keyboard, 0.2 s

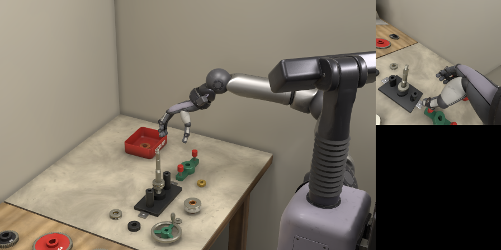R -32 832 1448, -17 93 -34, -89 0 45, 58, tips 12 4 104, 17 74 105, 4 74 105, -10 75 102. Base. Camera 1848, 1 48 88, 100 -1 0

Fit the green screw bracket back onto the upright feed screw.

> d19 f22 w34 x1
